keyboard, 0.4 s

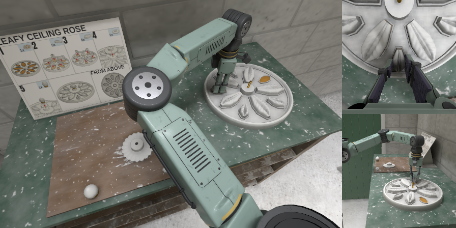R 183 500 512, 0 100 0, -2 0 -100, 29. Base. Camera 553, -2 80 59, 100 2 0

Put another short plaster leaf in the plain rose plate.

> f7 x29
